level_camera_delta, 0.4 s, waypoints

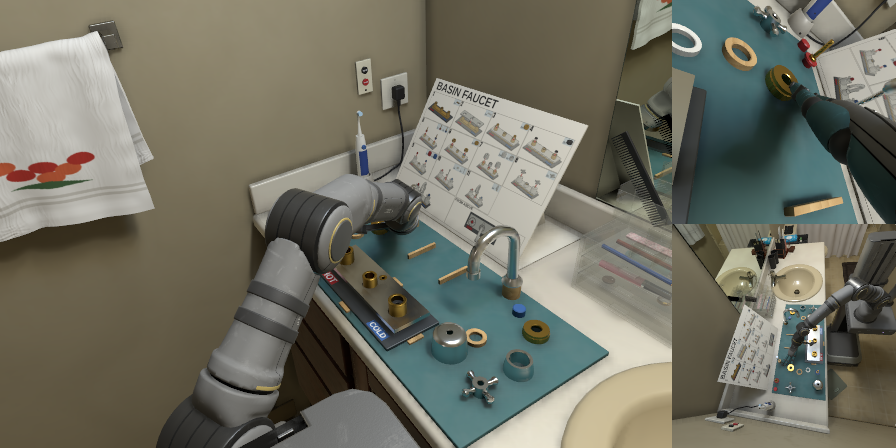R 66 628 846, 0 100 0, 14 0 99, 26, tips 47 87 63, 22 121 82, 4 130 84. Base. Camera 630, -6 54 84, 99 11 0

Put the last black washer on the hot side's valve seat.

R491500460500500500499t500500500i500500500m500499501 B500500500
